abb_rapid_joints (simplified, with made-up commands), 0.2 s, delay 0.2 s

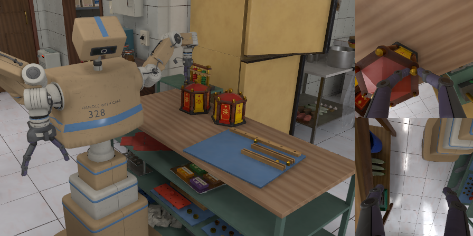R joints -5 139 19 129 -58 38 63, 289 -372 190, 0 0 -100, 0 100 0, 126, tips 0 -74 146, 0 74 147. L joints 40 130 -109 48 -57 65 -8, -169 741 170, 0 0 -100, -86 51 0, 12, tips 0 14 145, 0 -14 146. Torso joints 375. Base. Camera 1343 -754 790, -67 63 -38, 68 73 1
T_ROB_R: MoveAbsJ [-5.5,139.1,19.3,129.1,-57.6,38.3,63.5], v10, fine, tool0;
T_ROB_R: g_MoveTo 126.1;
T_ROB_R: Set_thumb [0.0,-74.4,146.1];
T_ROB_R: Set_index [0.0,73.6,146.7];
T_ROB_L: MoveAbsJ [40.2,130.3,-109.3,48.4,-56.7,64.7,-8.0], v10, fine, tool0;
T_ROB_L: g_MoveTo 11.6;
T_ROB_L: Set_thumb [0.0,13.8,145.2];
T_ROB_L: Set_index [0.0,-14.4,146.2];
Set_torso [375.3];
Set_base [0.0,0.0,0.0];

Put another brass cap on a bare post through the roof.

T_ROB_R: MoveAbsJ [-5.4,139.0,19.3,129.1,-57.6,38.2,63.4], v10, fine, tool0;
T_ROB_L: MoveAbsJ [41.8,130.3,-109.0,49.2,-56.9,62.6,-7.7], v40, fine, tool0;
T_ROB_L: g_MoveTo 0.0;
T_ROB_L: Set_thumb [0.0,6.1,142.3];
T_ROB_L: Set_index [0.0,-2.9,141.8];
Set_base [-0.1,0.0,0.0];
